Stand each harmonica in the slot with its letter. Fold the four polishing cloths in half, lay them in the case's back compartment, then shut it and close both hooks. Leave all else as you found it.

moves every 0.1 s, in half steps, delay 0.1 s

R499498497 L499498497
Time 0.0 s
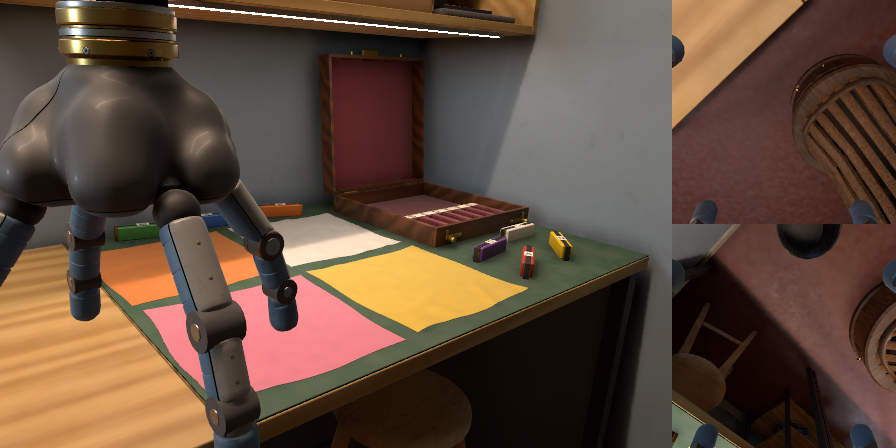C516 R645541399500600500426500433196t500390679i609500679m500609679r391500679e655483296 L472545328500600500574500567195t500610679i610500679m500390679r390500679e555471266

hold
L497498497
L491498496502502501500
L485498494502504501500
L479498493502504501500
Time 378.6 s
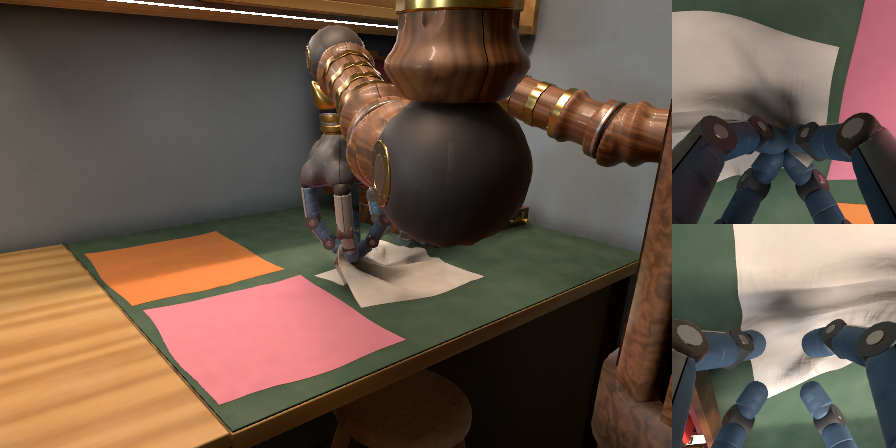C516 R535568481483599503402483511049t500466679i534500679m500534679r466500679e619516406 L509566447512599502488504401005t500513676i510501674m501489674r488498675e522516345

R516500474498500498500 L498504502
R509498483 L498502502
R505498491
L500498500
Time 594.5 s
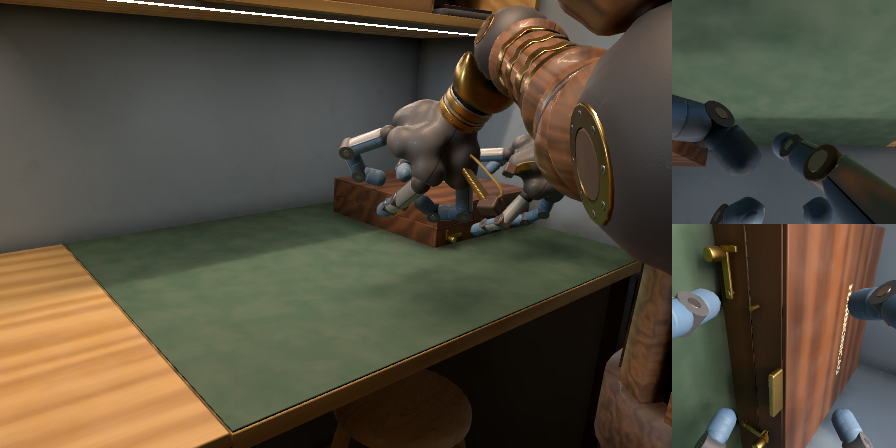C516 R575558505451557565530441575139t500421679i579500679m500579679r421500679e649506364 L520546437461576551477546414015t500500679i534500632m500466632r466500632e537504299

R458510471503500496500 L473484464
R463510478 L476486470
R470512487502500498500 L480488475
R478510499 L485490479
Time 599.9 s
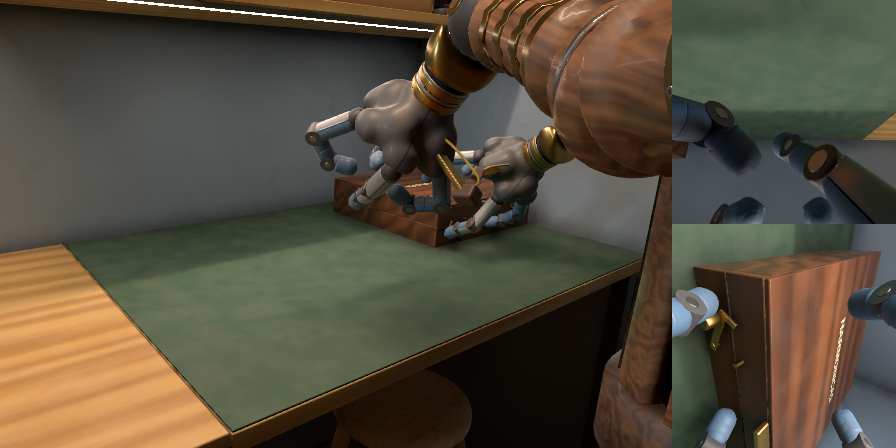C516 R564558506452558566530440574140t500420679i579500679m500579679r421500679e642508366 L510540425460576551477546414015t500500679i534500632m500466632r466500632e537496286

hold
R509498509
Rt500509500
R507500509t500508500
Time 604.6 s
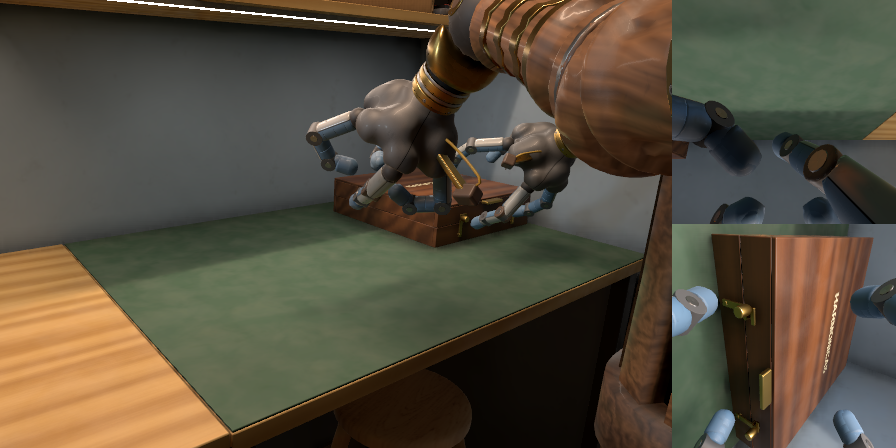C516 R574551500453557567529439573144t500418679i582500679m500582679r418500679e648504358 L510540425460576551477546414015t500500679i534500632m500466632r466500632e537496286

R508486489t500495500i505500500m500505500r495500500
R508484489t500498500i502500500m500501500r499500500
R508484489t500495500i506500500m500506500r494500500
R508486487t500499500i501500500m500502500r498500500
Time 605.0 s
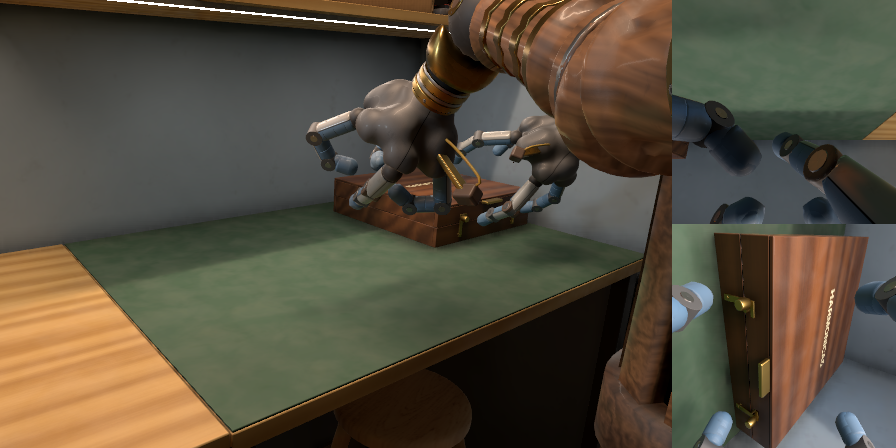C516 R576548498453557567529439573152t500414679i586500679m500585679r415500679e649502356 L510540425460576551477546414015t500500679i534500632m500466632r466500632e537496286

R510486487t500494500i506500500m500506500r494500500
R510486489t500499500i501500500m500501500r499500500
R508484489t500494500i506500500m500506500r494500500
R508484489t500499500i502500500m500502500r498500500
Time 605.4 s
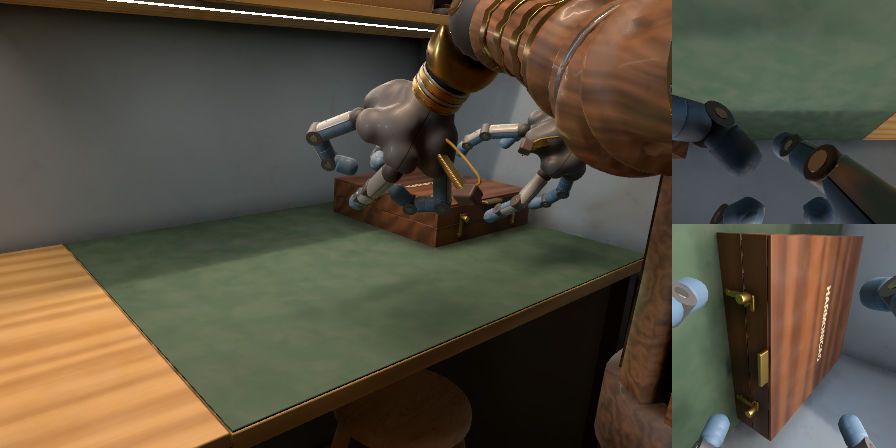C516 R579545496453557567529439573160t500410679i590500679m500590679r410500679e651501353 L510540425460576551477546414015t500500679i534500632m500466632r466500632e537496286

R508486489t500494500i507500500m500507500r493500500
R508486489t500499500i502500500m500501500r499500500
R510486489t500494500i506500500m500506500r494500500
R510486489t500498500i501500500m500502500r498500500
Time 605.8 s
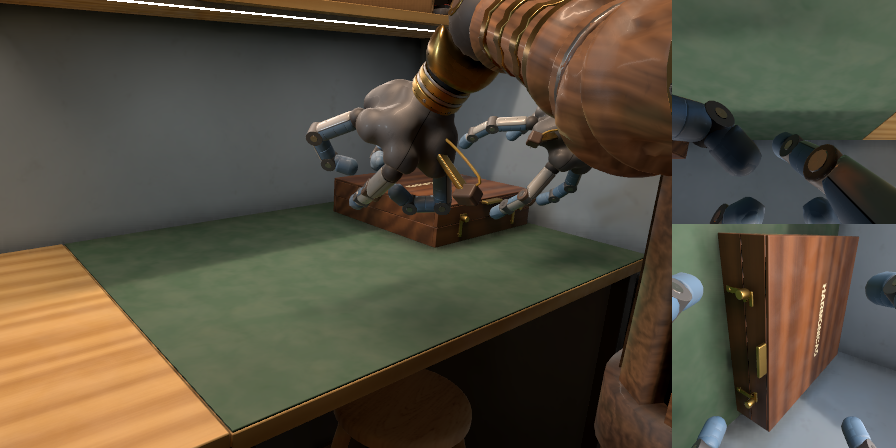C516 R580541493453557567529439573170t500406679i595500679m500595679r405500679e652499350 L510540425460576551477546414015t500500679i534500632m500466632r466500632e537496286

R510484489t500493500i506500500m500507500r493500500
R508486489t500499500i502500500m500502500r498500500
R508486489t500494500i507500500m500506500r494500500
R508484489t500499500i502500500m500501500r499500500
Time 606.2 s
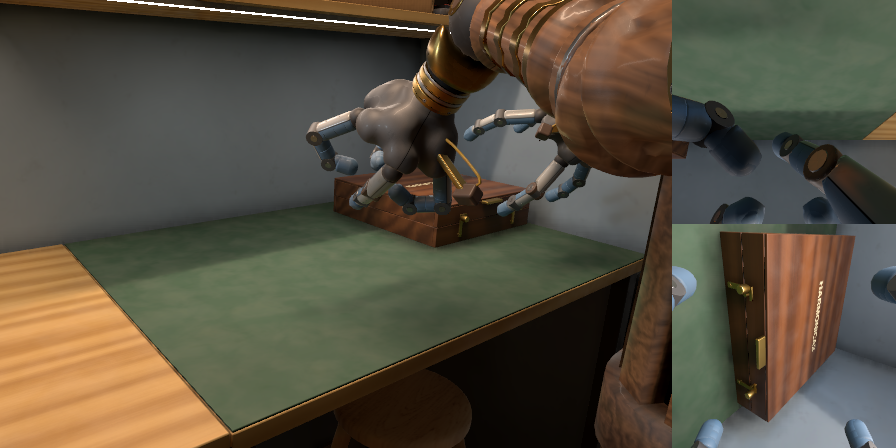C516 R583538491453557567529439573181t500400679i600500679m500600679r400500679e654497347 L510540425460576551477546414015t500500679i534500632m500466632r466500632e537496286

R508486489t500493500i506500500m500506500r494500500
R508486489t500498500i501500500m500502500r498500500
R505488491t500494500i506500500m500506500r494500500
R505492493
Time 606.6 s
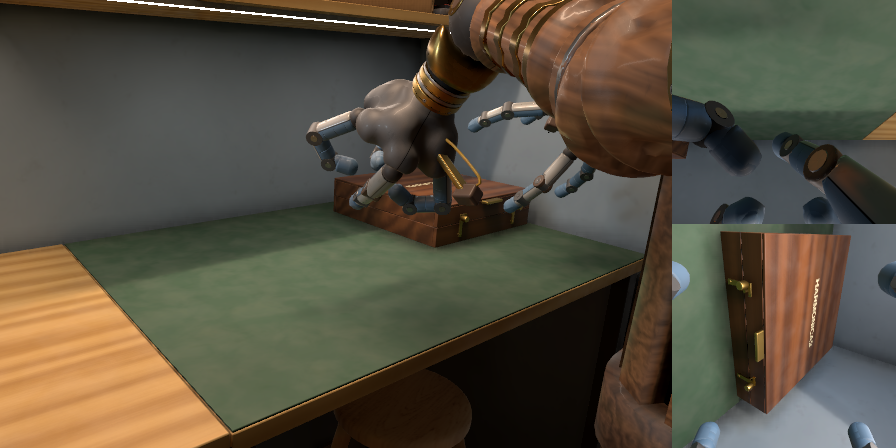C516 R584535488453557567529439573192t500394679i605500679m500606679r394500679e655495345 L510540425460576551477546414015t500500679i534500632m500466632r466500632e537496286

hold
R500496498
hold
R500500500
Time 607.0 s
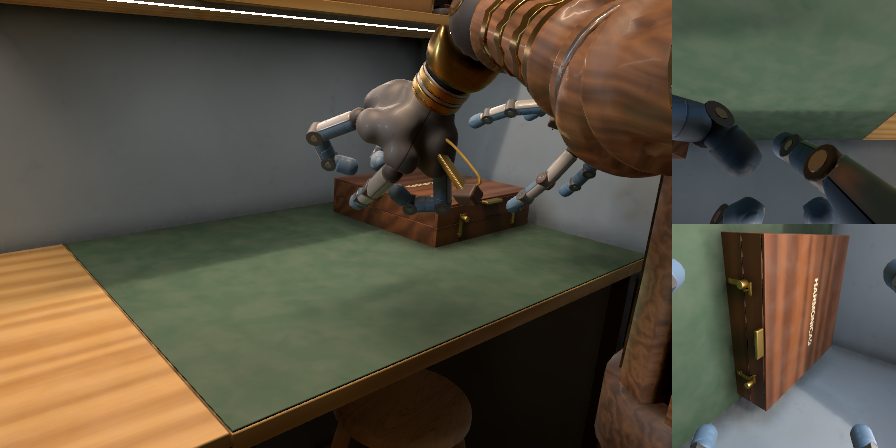C516 R585534487453557567529439573196t500390679i610500679m500610679r390500679e656494344 L510540425460576551477546414015t500500679i534500632m500466632r466500632e537496286

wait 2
Lt500501500
Lt500516506i504500513m500496513r496500513
Lt500552513i524500537m500476537r476500537
Lt500579508i555500545m500445545r445500545
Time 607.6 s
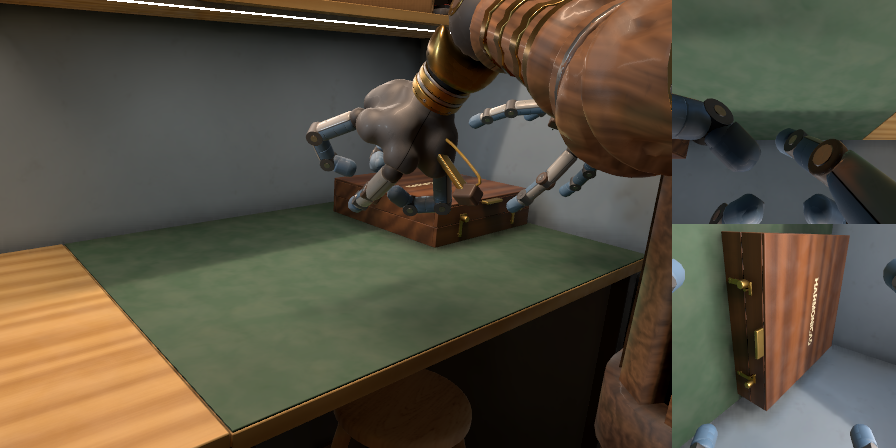C516 R585534488453557567529439573196t500390679i610500679m500610679r390500679e656494344 L510540425460576551477546414027t500510683i537500641m500463641r464500641e537496286

Lt500586494i568500530m500432530r432500530
Lt500555489
Lt500530490i524500499m500476499r475500499
Lm500493498
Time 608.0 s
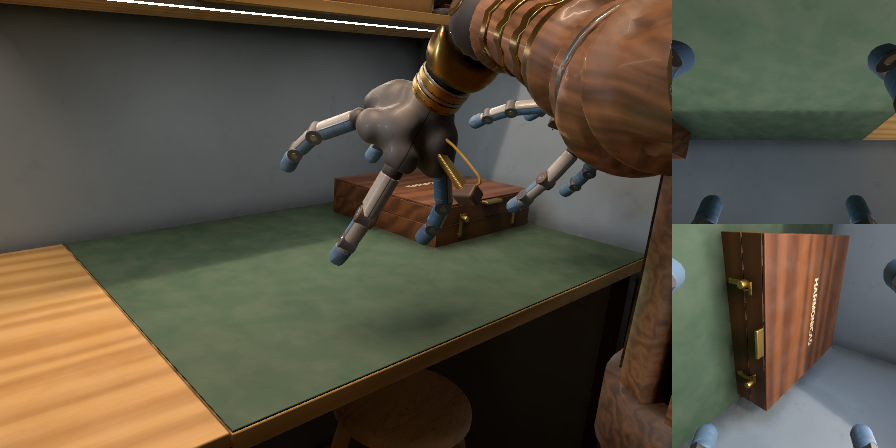C516 R585534488453557567529439573196t500390679i610500679m500610679r390500679e656494344 L510540425460576551477546414189t500602682i605500680m500394680r395500680e537496286

Li503500499
hold
hold
hold
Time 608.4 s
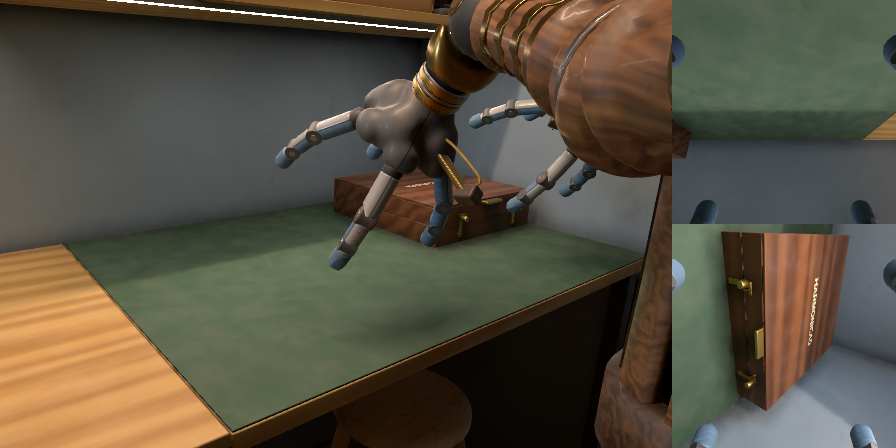C516 R585534488453557567529439573196t500390679i610500679m500610679r390500679e656494344 L510540425460576551477546414195t500610679i610500679m500391679r390500679e537496286

hold
hold
hold
hold
